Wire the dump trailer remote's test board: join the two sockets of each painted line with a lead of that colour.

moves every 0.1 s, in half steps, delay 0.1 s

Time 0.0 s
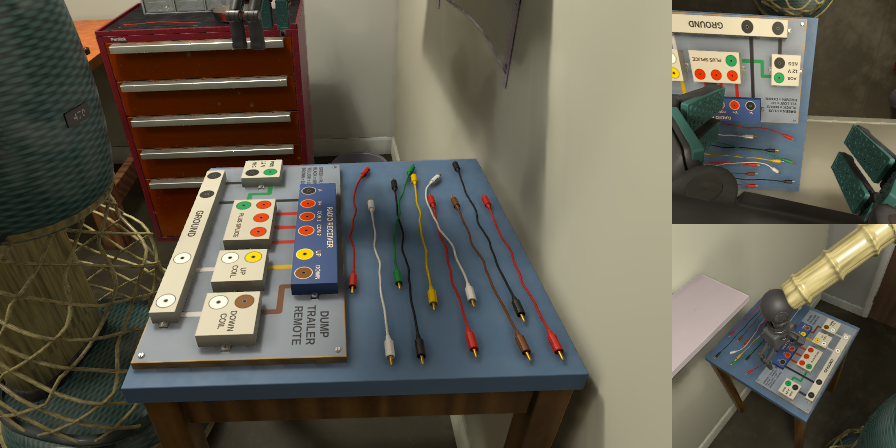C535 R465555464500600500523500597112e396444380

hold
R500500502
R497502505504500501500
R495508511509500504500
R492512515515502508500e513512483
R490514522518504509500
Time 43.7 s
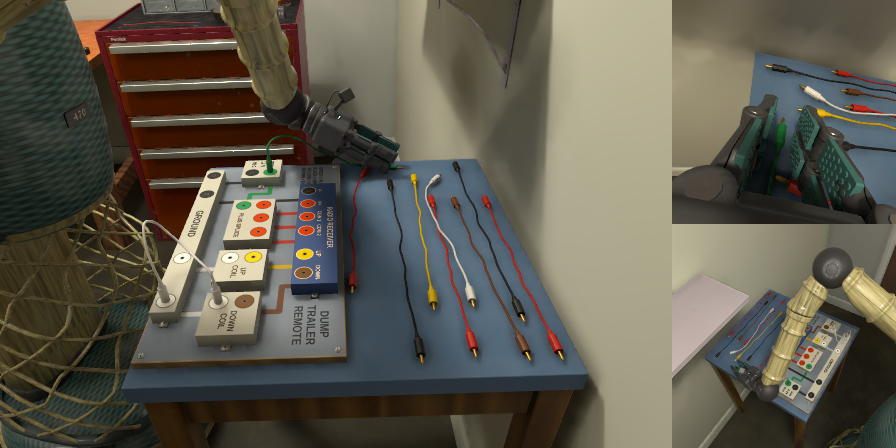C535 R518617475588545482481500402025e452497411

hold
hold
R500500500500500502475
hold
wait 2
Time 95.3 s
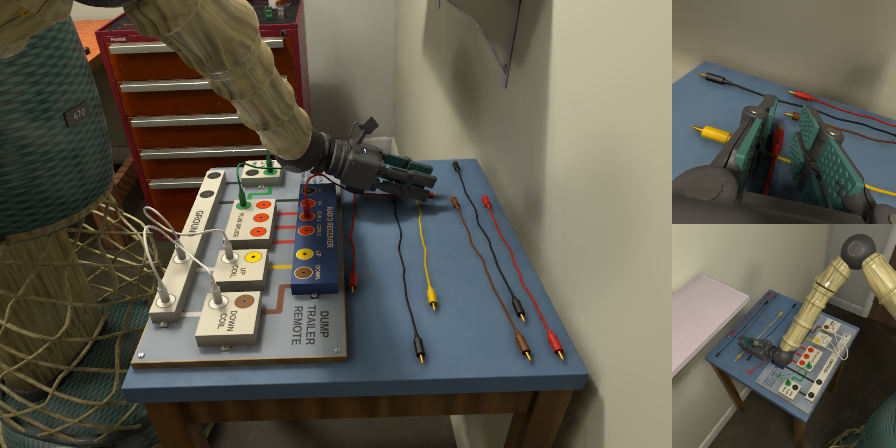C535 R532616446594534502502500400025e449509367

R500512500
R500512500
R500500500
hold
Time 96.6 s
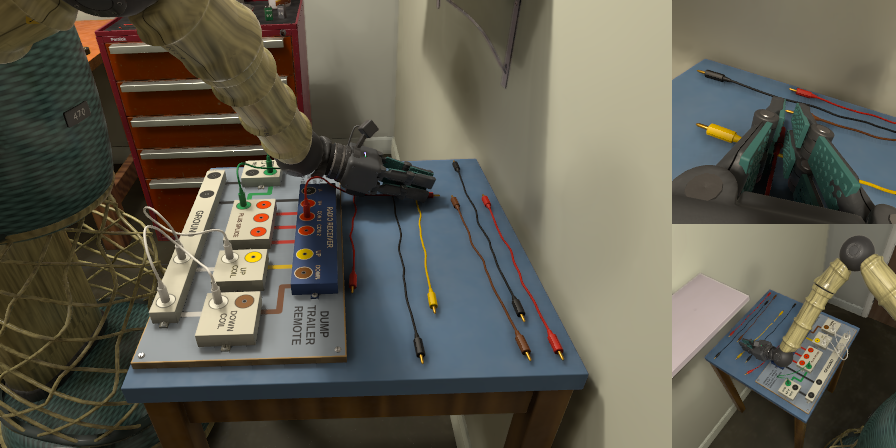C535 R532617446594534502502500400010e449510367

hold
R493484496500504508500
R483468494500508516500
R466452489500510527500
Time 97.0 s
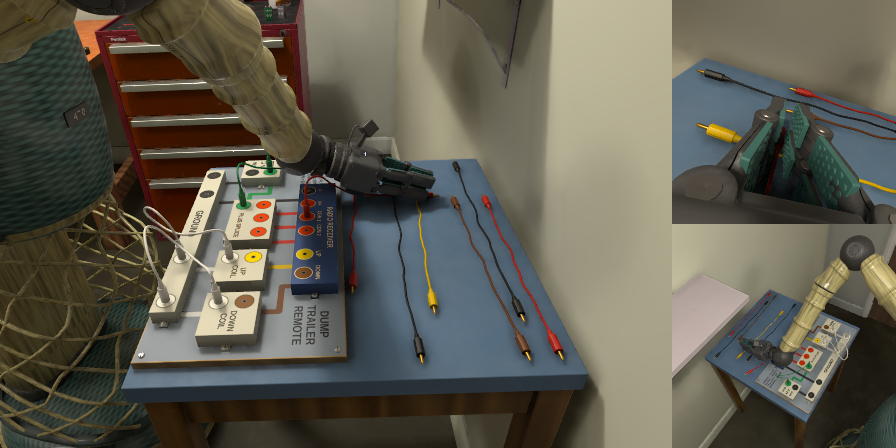C535 R531615446593537501500501400010e447505367

R450446486499510537500
R434446484502510542500e436388501
R424448483503508544500e430390501
R420454482503504544500
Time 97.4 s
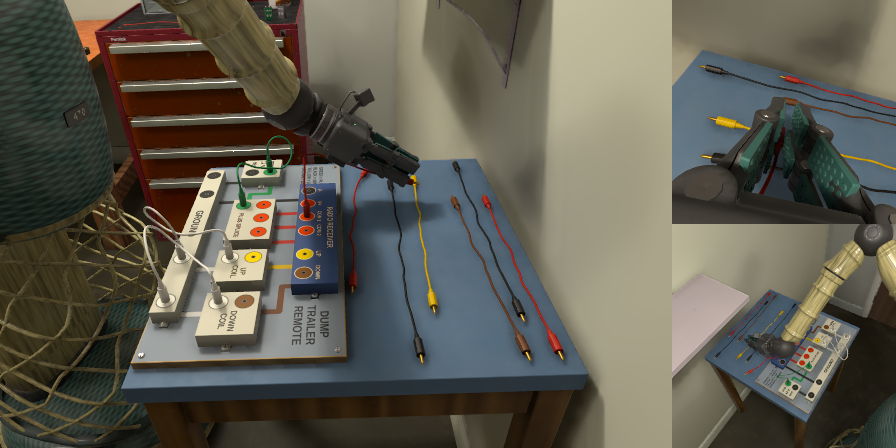C535 R519604442580560495493501400010e435484366

R418458480503502544500
R419462478502502542500
R423464479502502540500
R423468479502502540500e438456474
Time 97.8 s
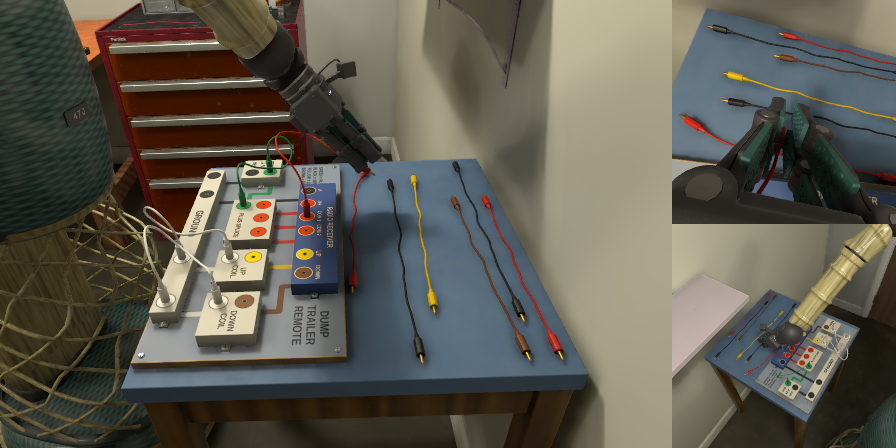C535 R501596438558581495491500400010e419467364

R422470474502502540500e447478456
R421470470504500542500e454498435
R419472468503498546500e464520421
R423480462503498552500
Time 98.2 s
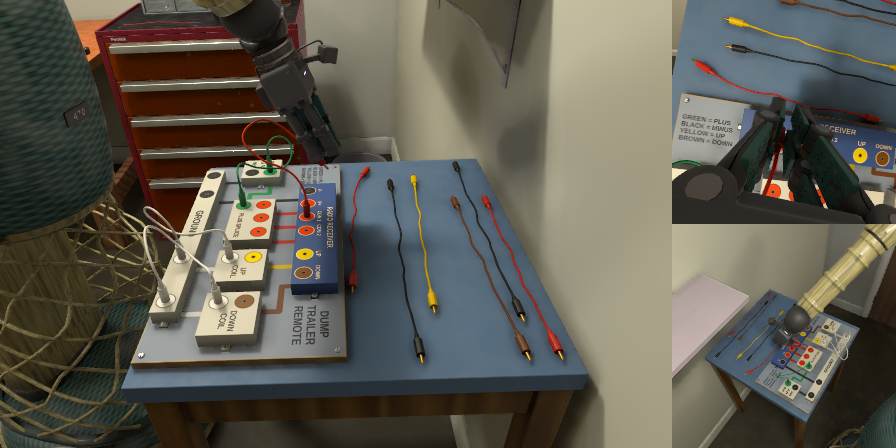C535 R484589433532595497491501400010e408465352

R428494457504498559500
R442522459505494563500
R458548463503490563500
R480566474500490549500
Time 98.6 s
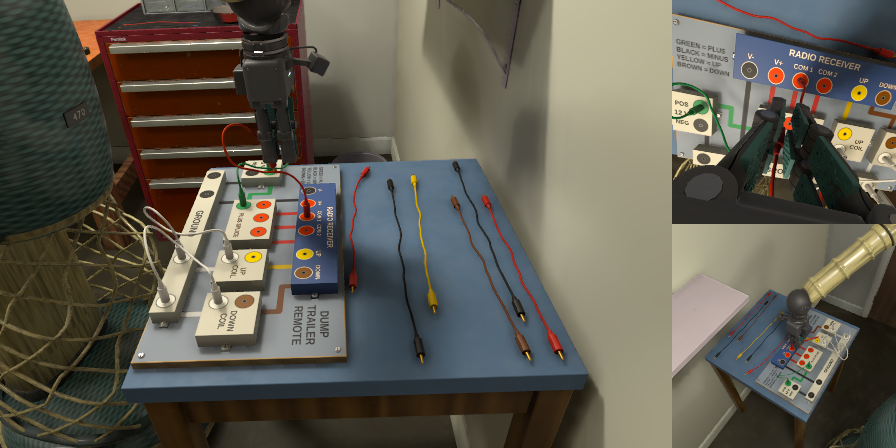C535 R470590424491600501494501400010e412479338

R495570486500492535500
R499556496499492520500
R500536498500494510500
R500516498
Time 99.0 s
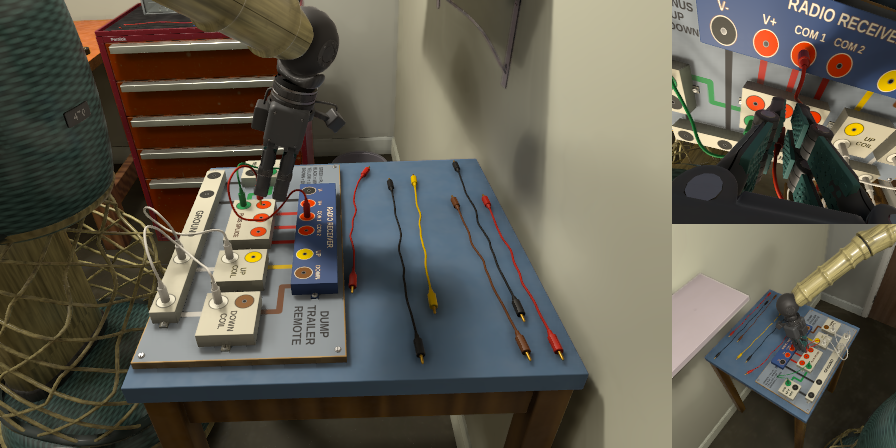C535 R469603422468595500500500400010e422489340

hold
hold
hold
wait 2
R500504502
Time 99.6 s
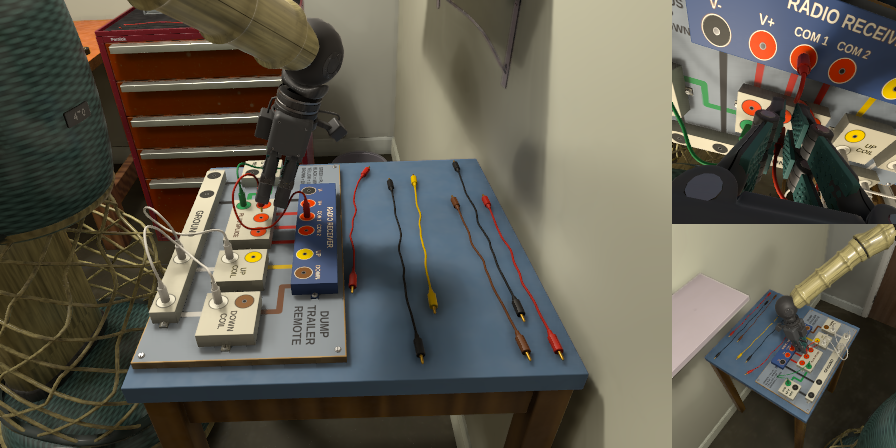C535 R469604421467595500501500400010e422490340

R500510502
R498512501
R498510500
R500510500
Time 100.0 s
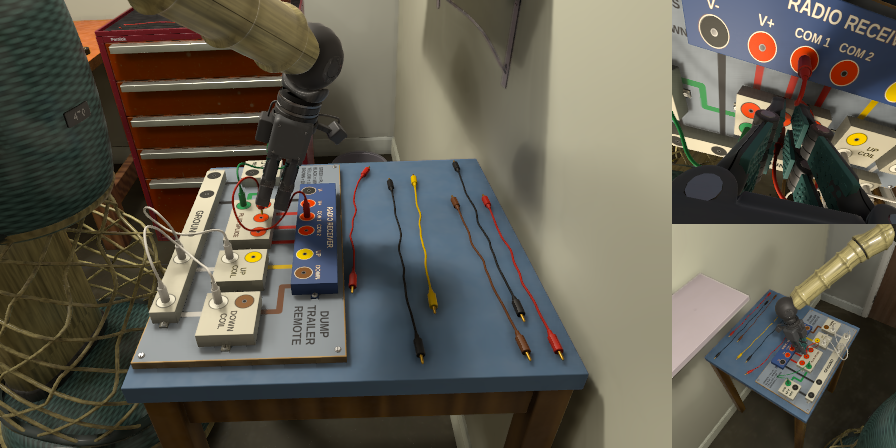C535 R468606421467595500501500400010e423491340

R500512500
R500512502
R500514502
R500520502
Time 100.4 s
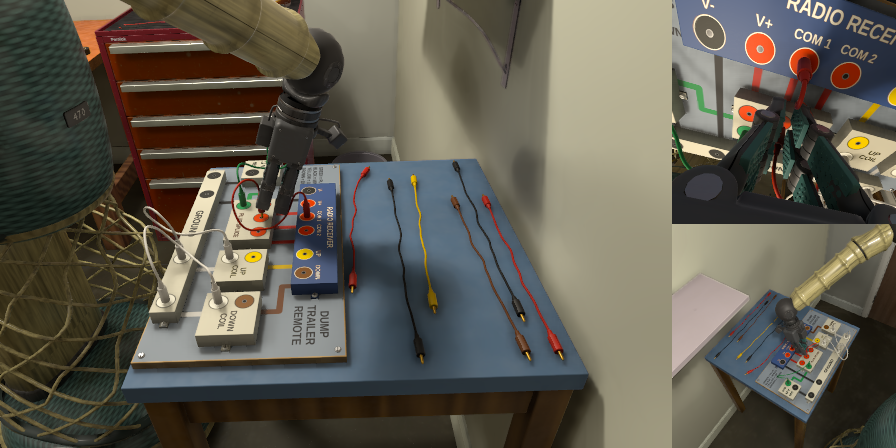C535 R468607421467594500501500400010e424491340

R500524500
R500500500500500498500
hold
hold
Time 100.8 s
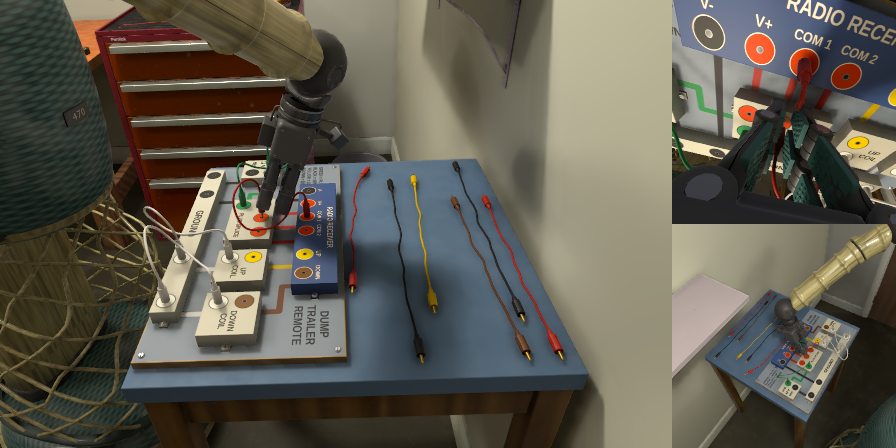C535 R469607421467594500501500400010e423491340

hold
hold
hold
R500502502
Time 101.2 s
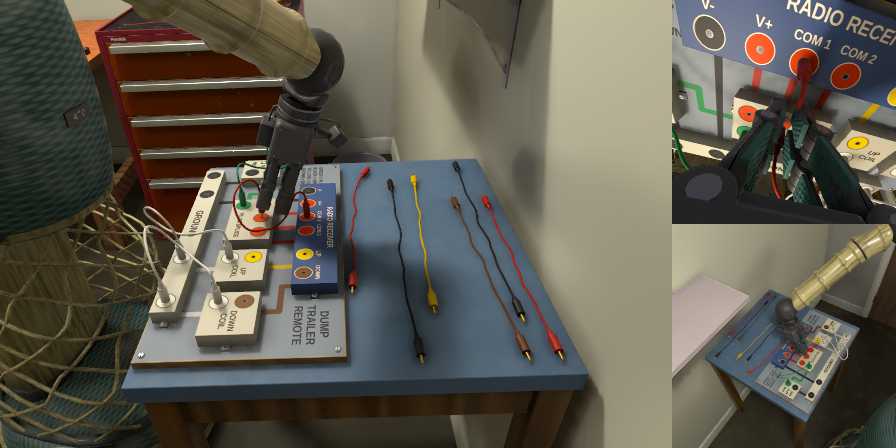C535 R469607421467594500501500400010e423491340

hold
R498504501
hold
R498506501
hold
R498506500
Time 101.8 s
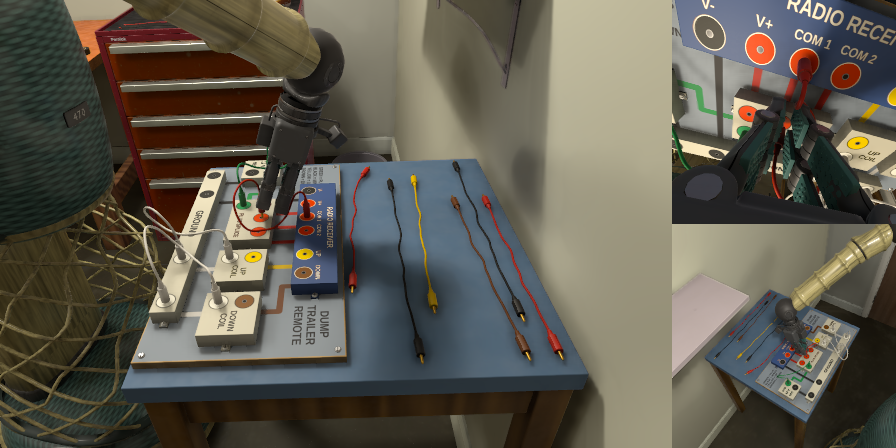C535 R469607421467594499501500400010e424491340

hold
R498504501
R495506503
R497506503
R500506502
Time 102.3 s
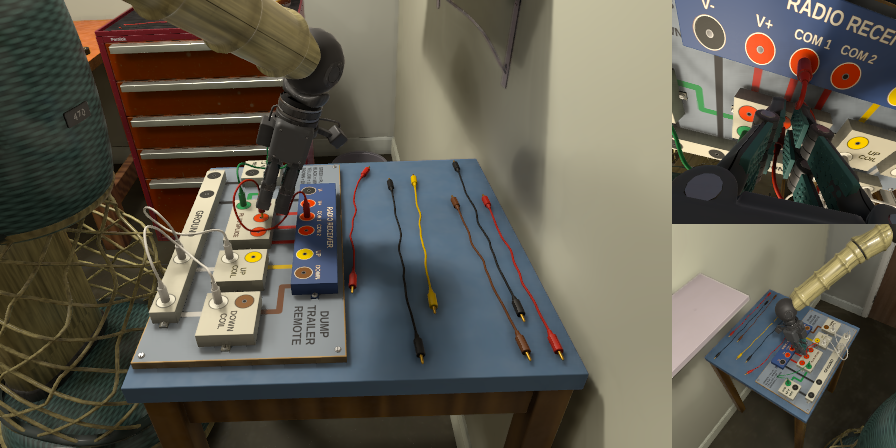C535 R468607422467594499501500400010e424491341

hold
R501504502
R502504500
R502504499
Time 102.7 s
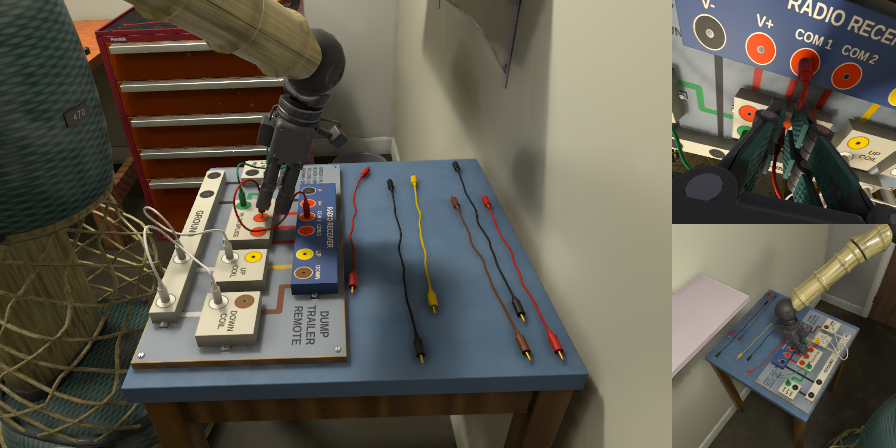C535 R469607422466594499501500400010e424491341

R501506496
hold
R501504496
R499506496
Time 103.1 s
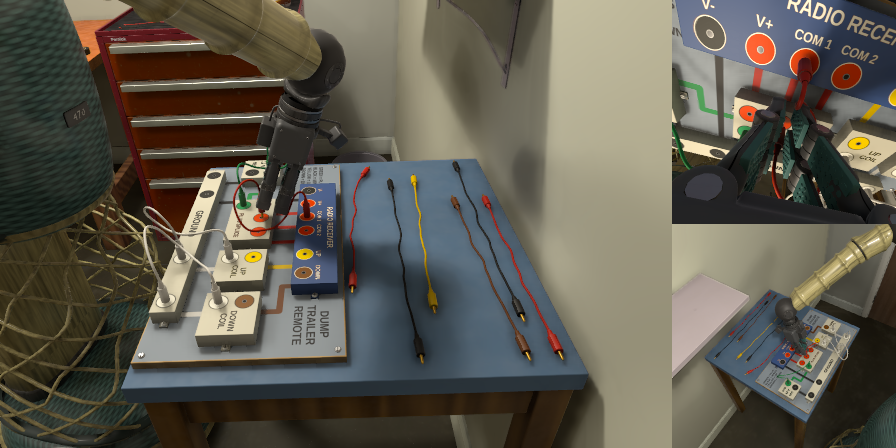C535 R469607421466594500501501400010e423492340

R497506495
R497506497
R496506501
hold
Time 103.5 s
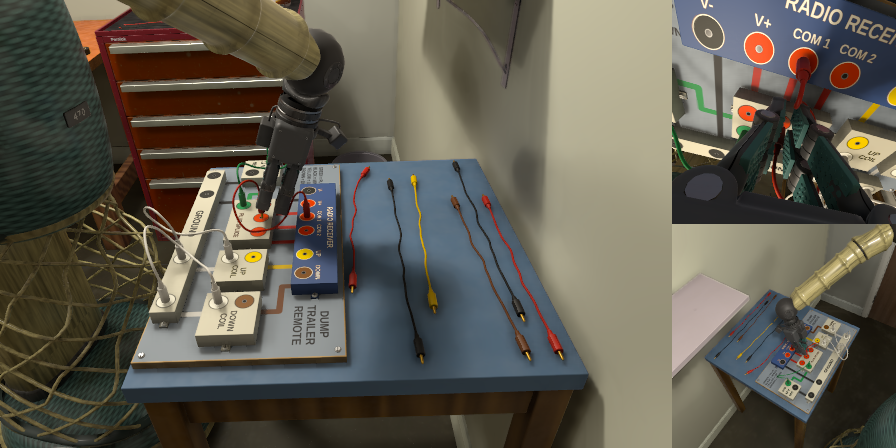C535 R468607421467594500501500400010e423491340

R495506503
R495506505
R496506507
R499504504
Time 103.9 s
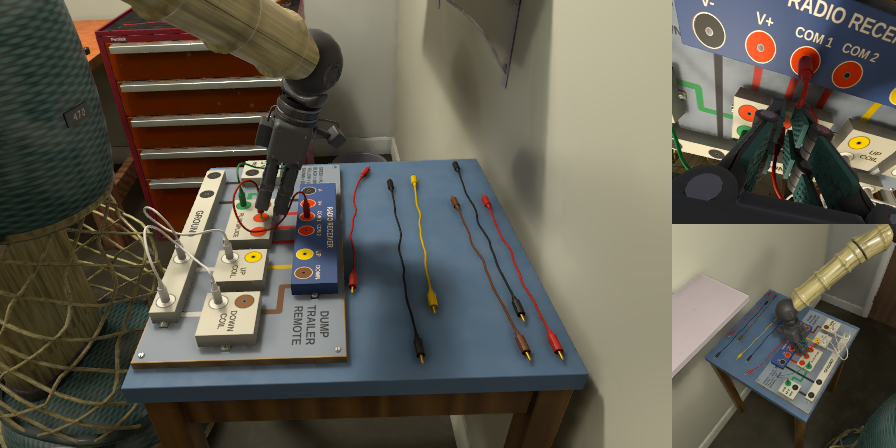C535 R468608422467594499501500400010e424491341

R500500500
R500502498
R500506498
R500508500498500500500
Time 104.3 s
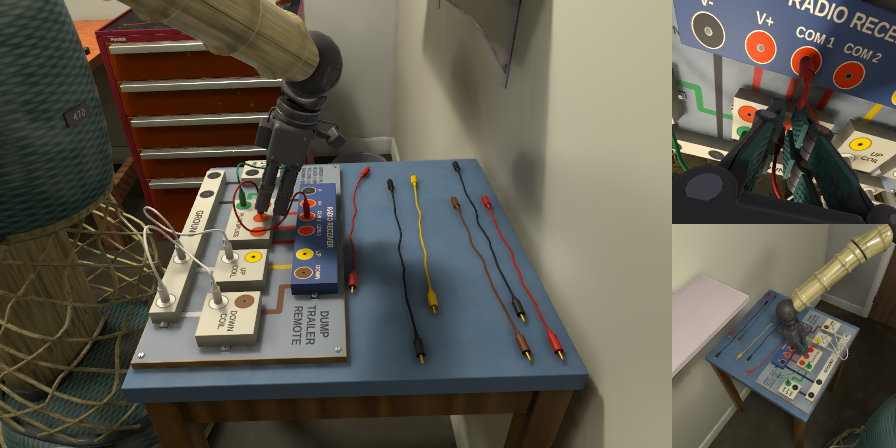C535 R468608422467594500501500400010e424492340

R500508500
R500506500
R500508500
R500510500
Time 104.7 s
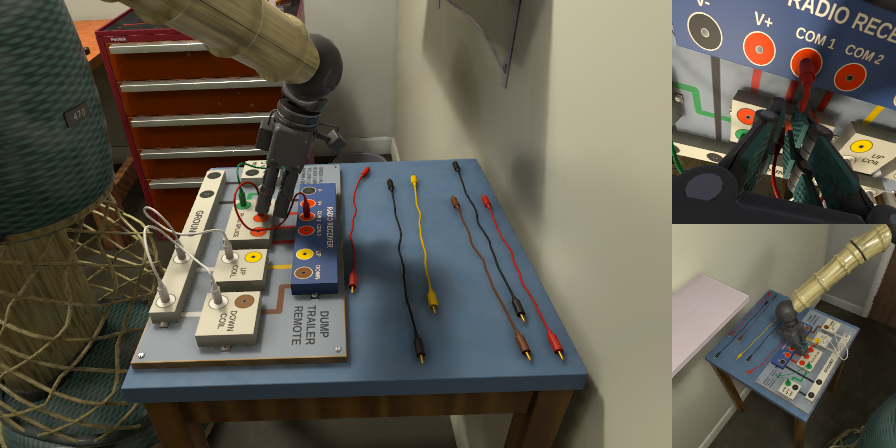C535 R468609422467594499501499400010e424492341

R500512500
R500510500
R500510500502500500500
R500510500
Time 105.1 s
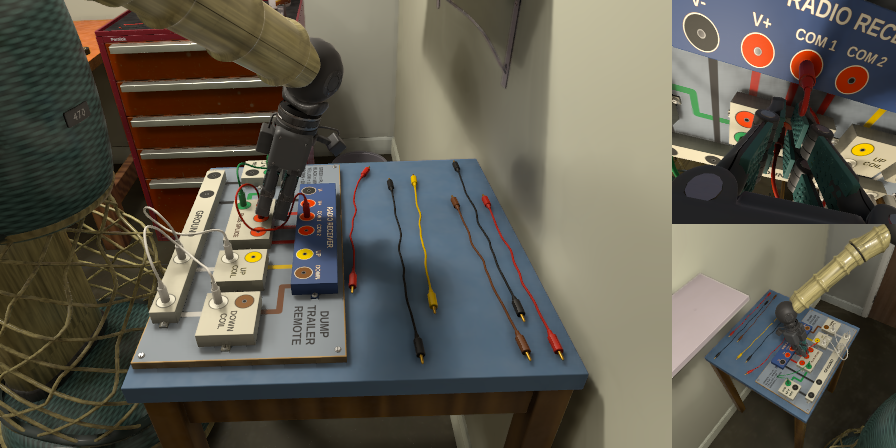C535 R468610422466594500501500400010e425493341

R500512500
R500514500
R500514500500500500500
R498516500500500502500
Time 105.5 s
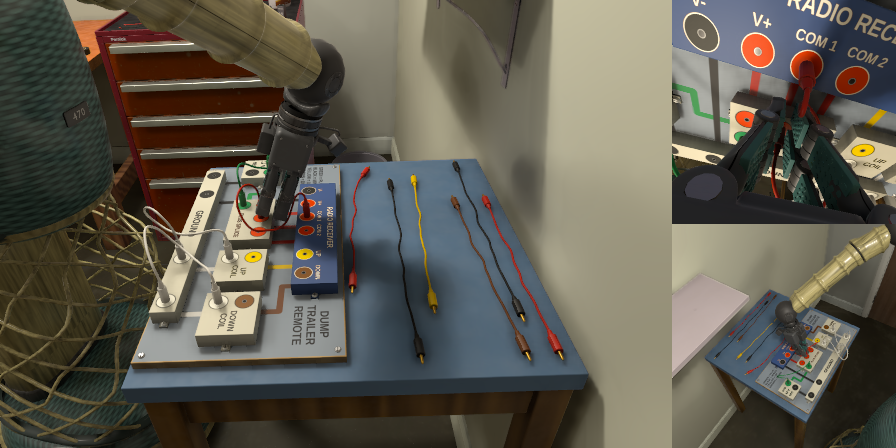C535 R468610422465594500501500400010e425493340

hold
R498514500500500502500
R500500500500500500500
hold
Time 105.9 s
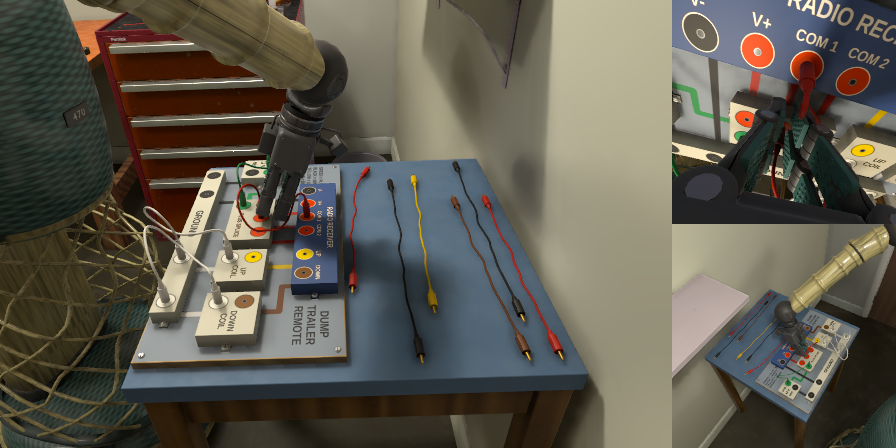C535 R468610422464593500501500400010e425493341

hold
hold
hold
R502500500500500500510
hold
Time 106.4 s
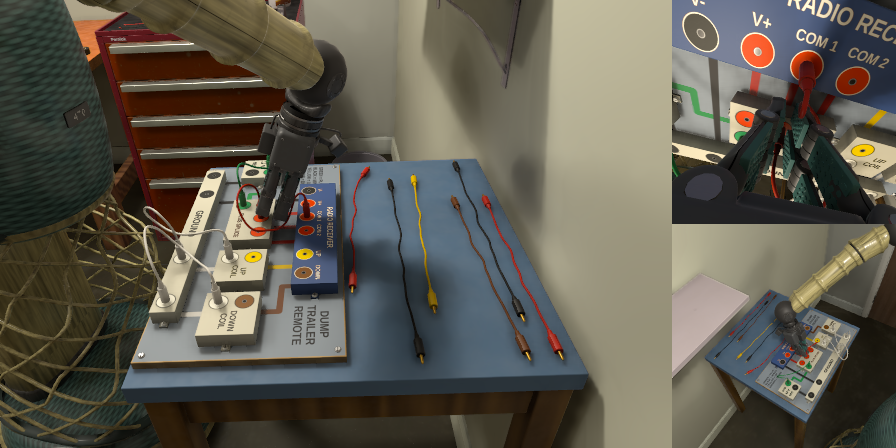C535 R468610422465594500501500400010e425493341

hold
hold
R500498500
R504482501
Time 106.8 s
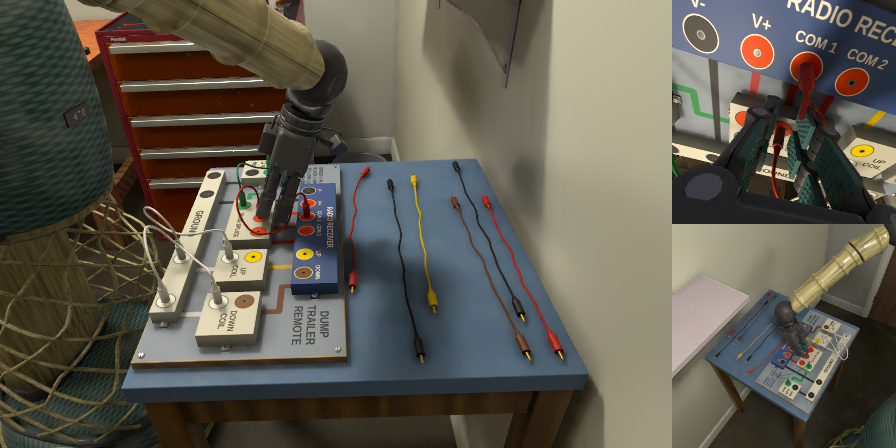C535 R468610422465594500501500400020e425493341

R512458503499498496500
R517428506499494485500
R519408513502490474500
R524402520504484460500
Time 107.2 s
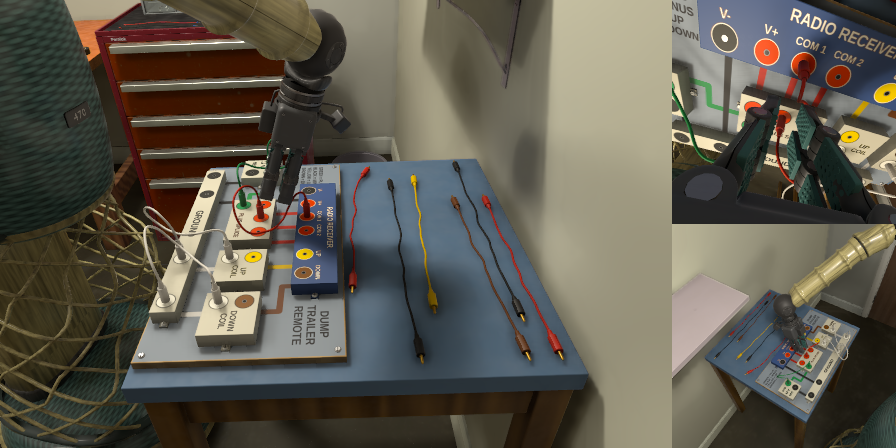C535 R472596423475597499505501400020e419485340

R525412525506480452500
R531436532507476446500
R538462536510472445516
R548486539513470448500
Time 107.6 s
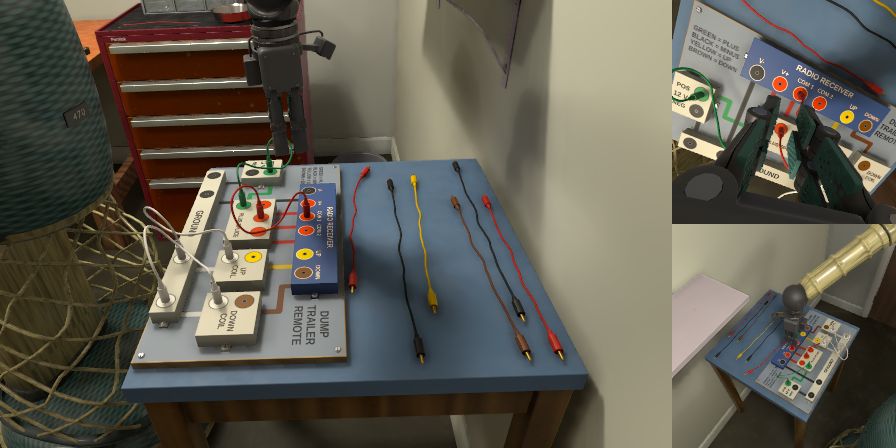C535 R479582429513599503523500403020e407474339

R552504540516470451500
R554518538520468453500
R554526538521466456500e515546467
R557534537522464460500
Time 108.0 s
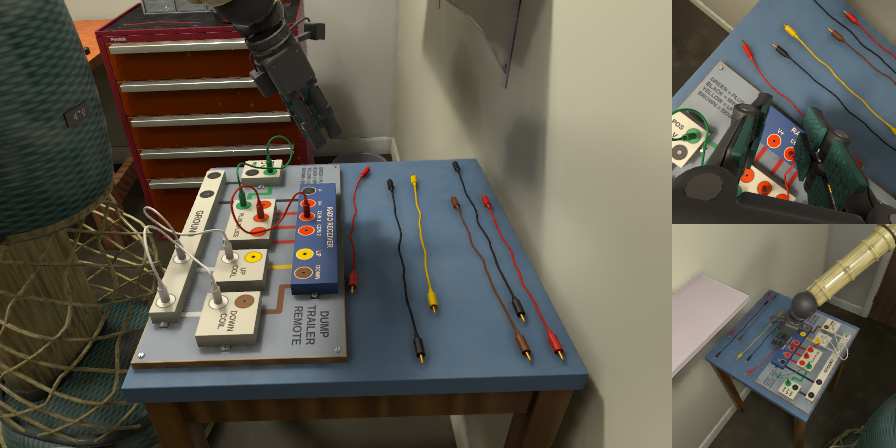C535 R490584438543587522546500411036e408479335

R559540537526462463500
R563542536527460466500
R566544535529458468500
R566546533527458474500
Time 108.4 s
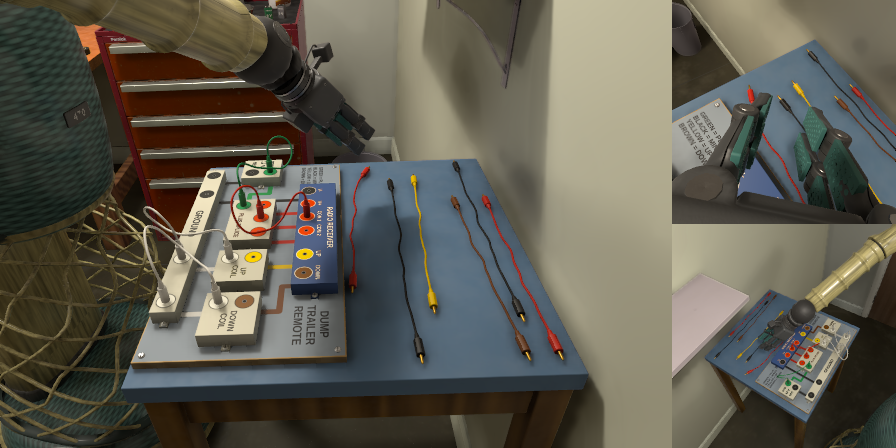C535 R504592446552568551570500429036e415498326

R563546530526460478500
R559542529525462482500
R555540526524464485500
R556540524524464487500
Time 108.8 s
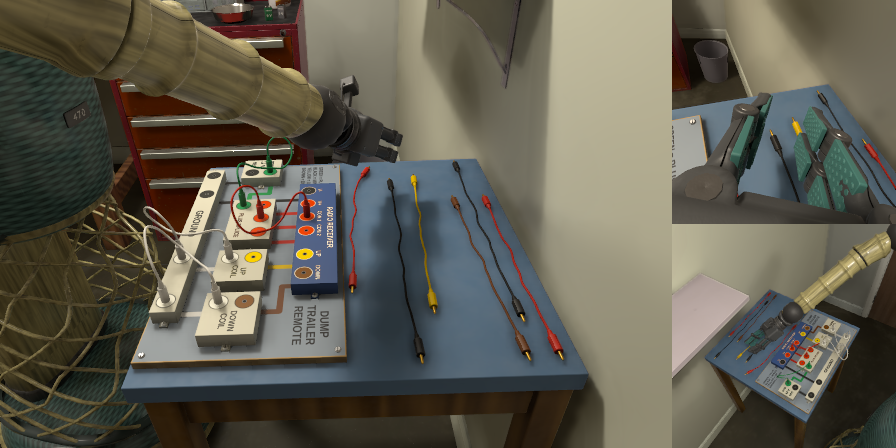C535 R517600452542549576588500452036e427502336

R556546524521464489500
R550548521518468494500
R541542518513472497500
R525532515509480496500
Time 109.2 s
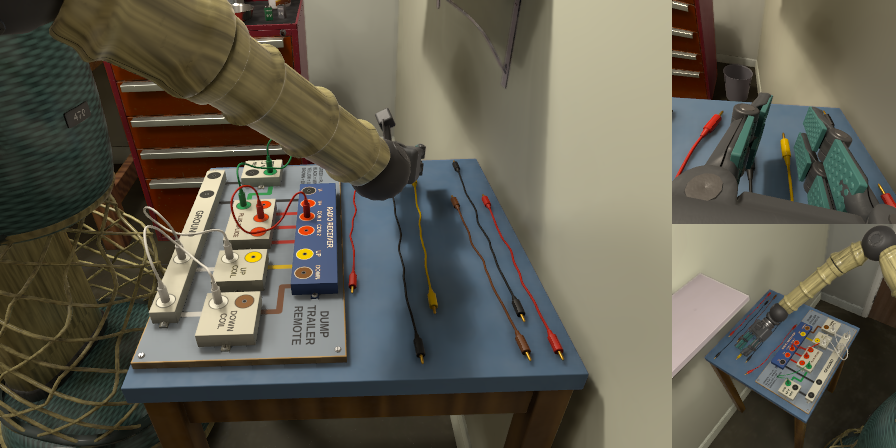C535 R528610457523536590597501475036e441511350

R516524510505488497500
R507514504
R502504500500498500500
R500498500
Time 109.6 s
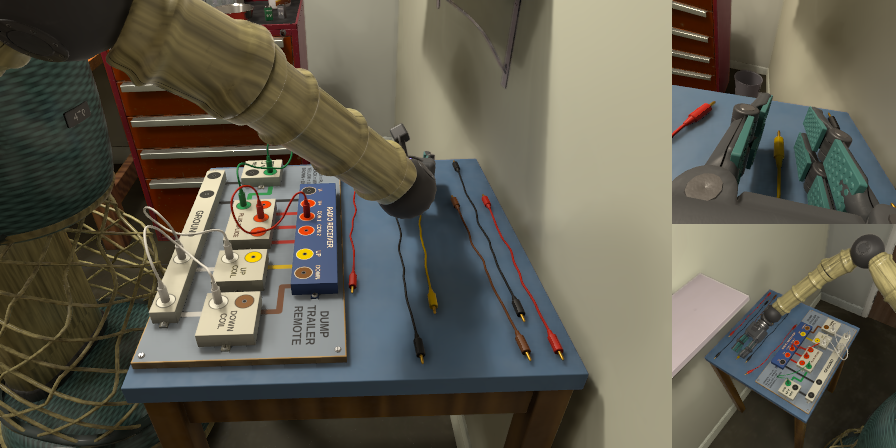C535 R530613458518534592598500481036e445515353

hold
hold
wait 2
R498498501
hold
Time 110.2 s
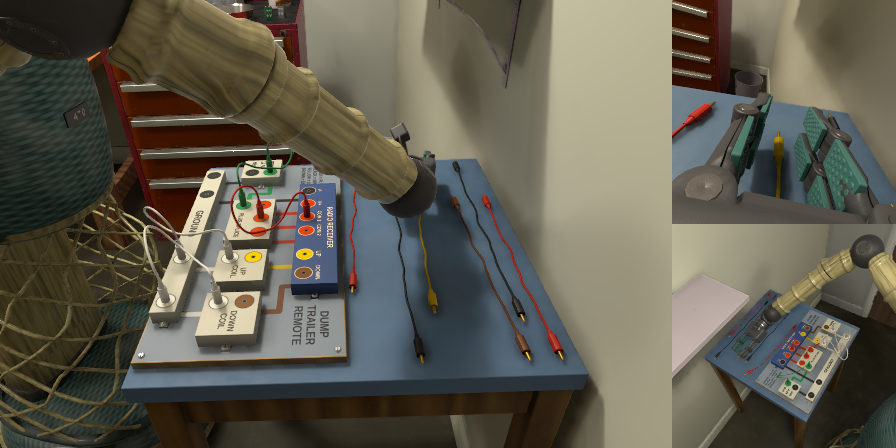C535 R530613458518534592598500481036e444515353

hold
hold
R502502500500498500485
R504504499500492500500
R505508497500486500500
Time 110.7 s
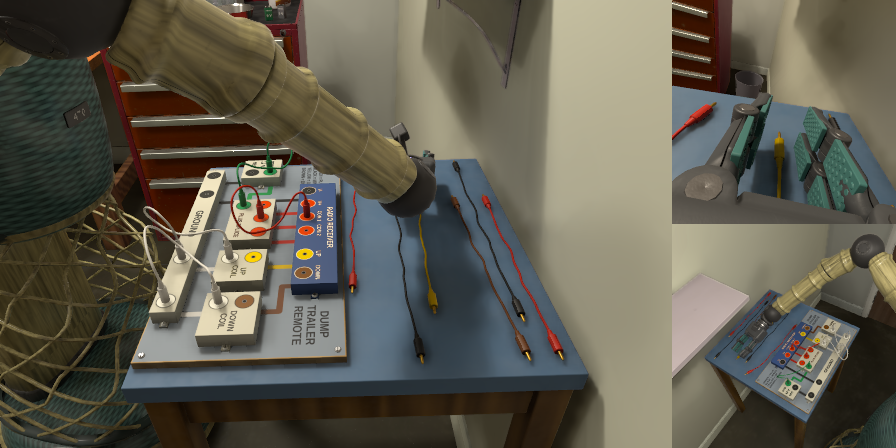C535 R530613458516534593598500483024e445515354

R505508497500484500500
R505508495500486500500
R503508497498490500500
R500510500
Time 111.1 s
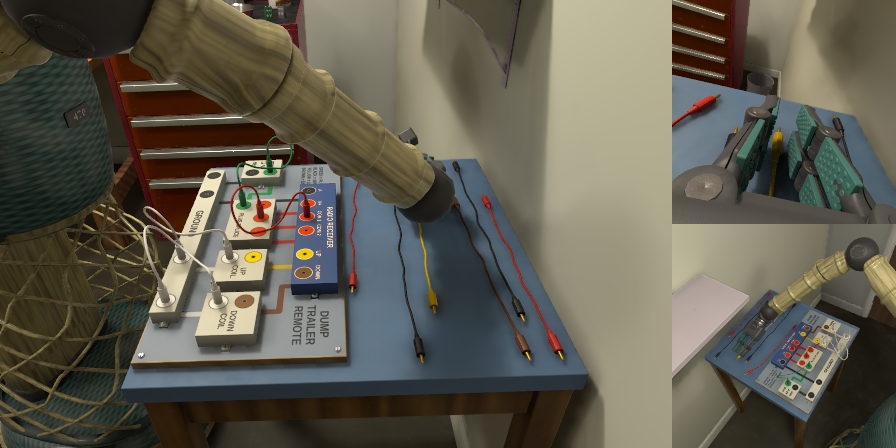C535 R531615457506534594600500493021e448517359

R500510502500500500500
R500512500
R500512500
R500500500500500500490
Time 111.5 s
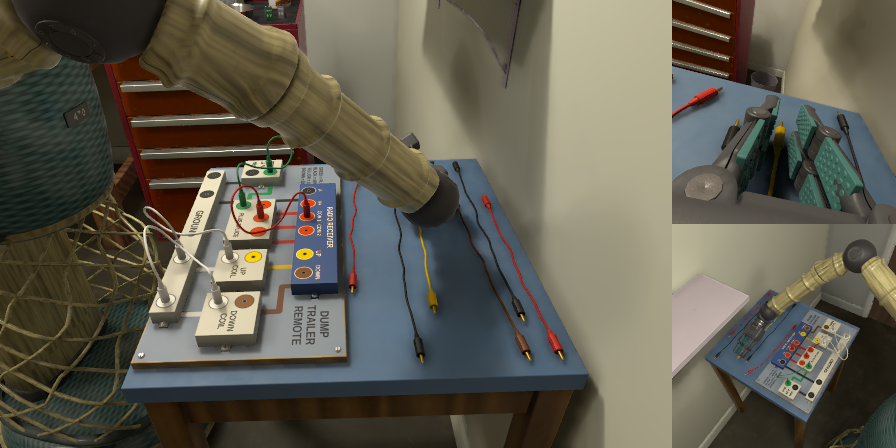C535 R531617457506534594600500494021e449518359

R500500500500500500490
R500500502500500500491
R500500502500500500494
R500500502498500500494
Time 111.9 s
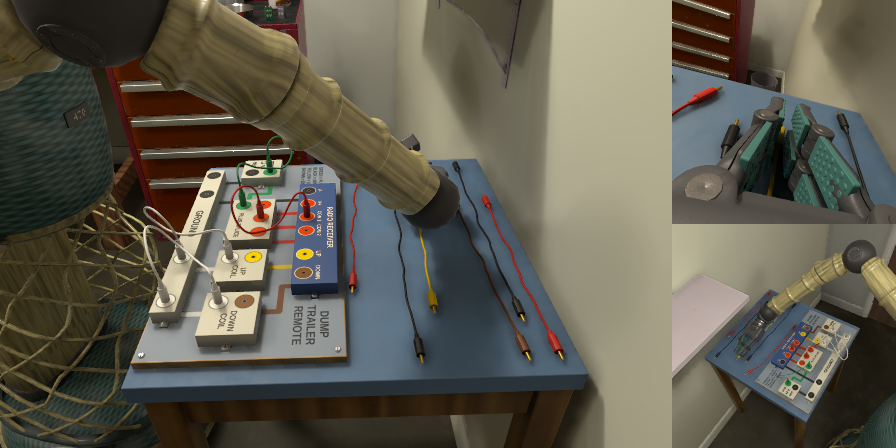C535 R531617457506534594600500494011e449518359

R500500500498500500495
R500500500500500500500
R494490499500506500500
R482476498498514500500
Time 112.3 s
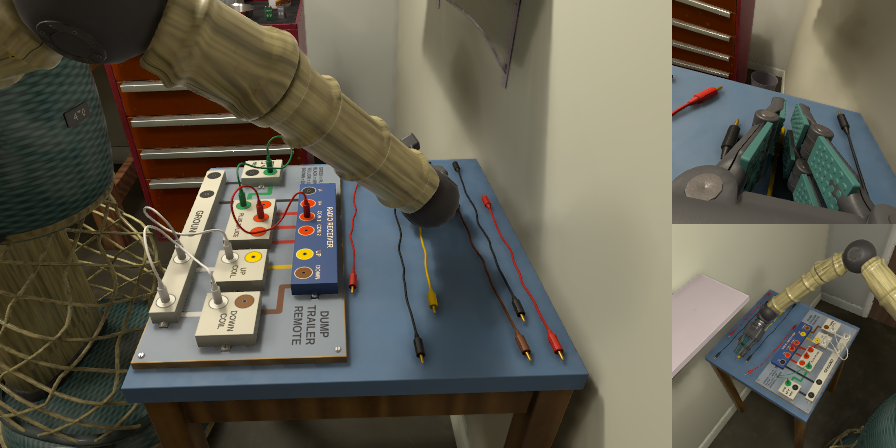C535 R531617457506534594600500494010e448517358

R467458492496524501500
R454448485491536502500
R449450475487542503500
R444454470484542504500
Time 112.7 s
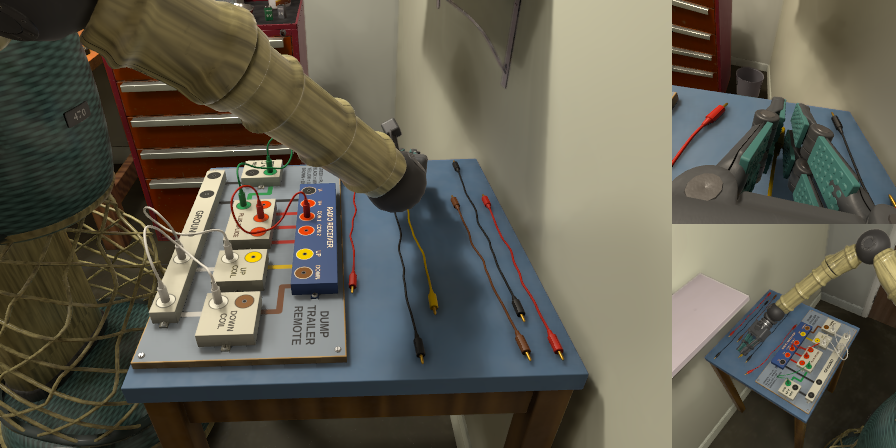C535 R523608455526539588596500472010e435507343

R447460466484538508500
R451466465483536510500
R454466462480534514500
R454466453477532517500
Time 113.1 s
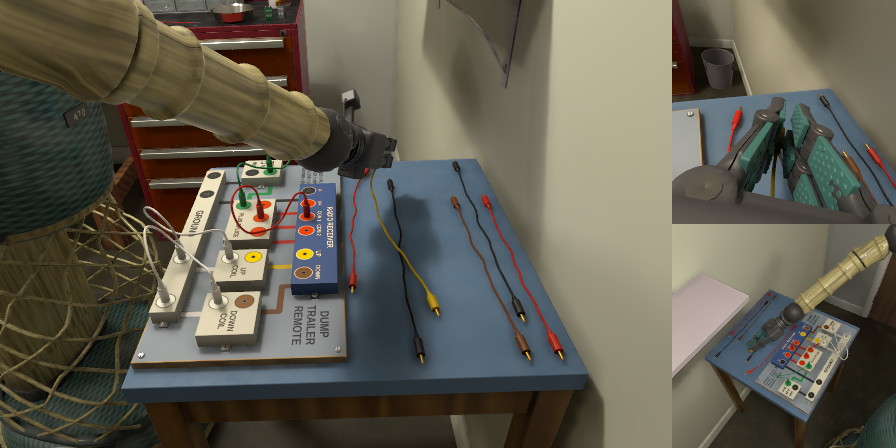C535 R512600447547552572584500445010e418510322

R457464450474530520500e449446483
R461464451471526524500e456404518
R465468448471520526500e462386538
R472472446470516528500e466406537
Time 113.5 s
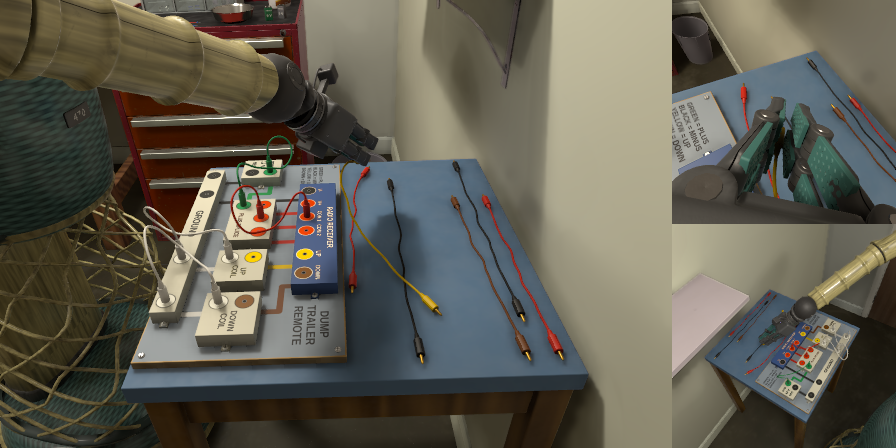C535 R502592436550570550571500429010e408494322

R476474440469512532500
R475476434466508537500
R474478430463502540500
R477484428463498542500
